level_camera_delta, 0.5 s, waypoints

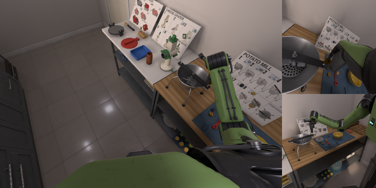R 401 531 412, 0 100 0, 94 0 34, 10, tips 15 30 124, 15 65 125, 6 45 63, -10 43 55. Base. Camera 1633, 0 85 53, 100 0 0

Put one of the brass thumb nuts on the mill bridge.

R501507500500499500490t502513496i502487496m500500500r500500500 B500500500
